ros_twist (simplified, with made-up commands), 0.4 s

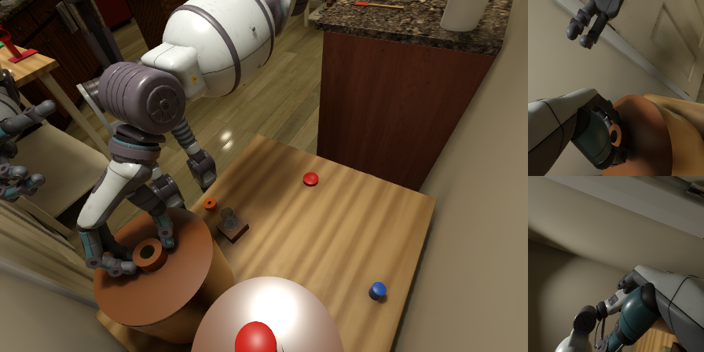R 411 -247 373, 56 80 21, 83 -54 -15, 119, tips 21 -14 152, 30 130 154, 6 130 155. L 612 -219 224, 40 -8 -91, 22 97 1, 44, tips 22 -24 153, 34 -88 155, 9 -90 154. Base. Camera 916 -162 628, -52 36 -77, 67 74 -11

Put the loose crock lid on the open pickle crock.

right_twist: {linear: {x: 0.000, y: 0.000, z: 0.000}, angular: {x: 0.00, y: 0.00, z: 0.00}}
right_gripper: {position: 0.119}
right_thumb: {thumb_x: 0.000, thumb_y: 0.000, thumb_z: 0.000}
right_index: {index_x: 0.000, index_y: 0.000, index_z: 0.000}
right_middle: {middle_x: 0.000, middle_y: 0.000, middle_z: 0.000}
left_twist: {linear: {x: 0.002, y: -0.001, z: 0.011}, angular: {x: 0.00, y: 0.00, z: 0.00}}
left_gripper: {position: 0.066}
left_thumb: {thumb_x: 0.000, thumb_y: 0.026, thumb_z: 0.000}
left_index: {index_x: -0.001, index_y: -0.033, index_z: 0.000}
left_middle: {middle_x: 0.000, middle_y: -0.030, middle_z: 0.001}
cmd_vel: {linear: {x: 0.000, y: 0.000}, angular: {z: 0.000}}
